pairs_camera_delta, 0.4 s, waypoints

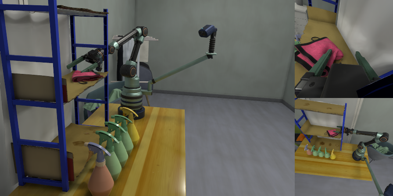R -330 -133 1111, -54 53 -65, -84 -36 40, 79. Camera 570, 4 -95 -30

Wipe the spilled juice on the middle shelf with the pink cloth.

position x=-2 y=+2 z=-19 rotation rx=+1.6 ry=-4.7 rz=+5.3 grip=+1
